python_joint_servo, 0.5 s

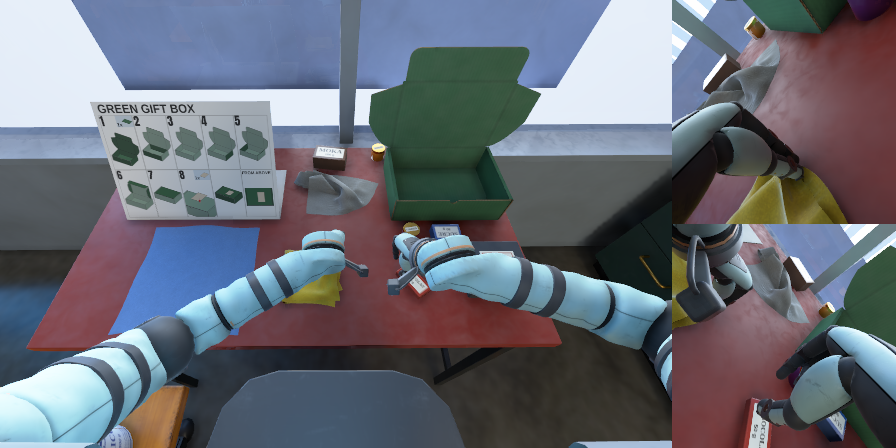R joints 32 48 -58 125 43 -91 93, 384 -134 907, 0 0 -100, 98 18 0, 15, tips 13 20 104, 12 59 105, 5 36 62. L joints 31 10 -51 83 22 -81 78, 455 -4 816, 0 0 -100, -99 13 0, 0, tips 11 -33 106, 14 -44 106, 5 -37 57. Torso joints 344. Base. Head 0 52. Camera 86 -1 1465, 58 0 -81, 0 -100 0
right.servo_j([0.563, 0.835, -1.020, 2.179, 0.750, -1.584, 1.617])
right.gripper.move(0.015)
right.move_thumb(0.013, 0.020, 0.104)
right.move_index(0.012, 0.059, 0.105)
right.move_middle(0.005, 0.036, 0.062)
left.servo_j([0.542, 0.176, -0.896, 1.448, 0.384, -1.409, 1.359])
left.gripper.move(0.000)
left.move_thumb(0.011, -0.033, 0.106)
left.move_index(0.014, -0.044, 0.106)
left.move_middle(0.005, -0.037, 0.057)
torso.move(0.344)
base.move(0.000, 0.000, 0.000)
head.move(-0.002, 0.909)

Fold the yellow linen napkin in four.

right.servo_j([0.564, 0.836, -1.019, 2.182, 0.753, -1.587, 1.618])
right.gripper.move(0.016)
right.move_middle(0.005, 0.036, 0.061)
left.servo_j([0.543, 0.214, -0.838, 1.592, 0.483, -1.557, 1.353])
left.move_thumb(0.014, -0.049, 0.102)
left.move_index(0.016, -0.032, 0.102)
left.move_middle(0.005, -0.037, 0.054)
torso.move(0.343)
